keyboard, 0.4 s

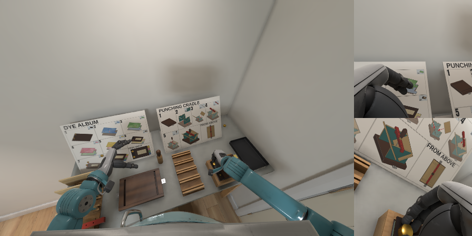R 211 642 277, -1 100 0, 8 0 100, 13, tips 14 32 124, 24 60 125, 7 60 125. L -202 485 253, 58 63 51, 42 31 -85, 96, tips 15 12 123, 21 -106 124, 4 -106 125. Base. Camera 716, 0 72 70, 100 0 0

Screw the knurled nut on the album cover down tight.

R> s1 e42 x13 thumb 1 1 -1
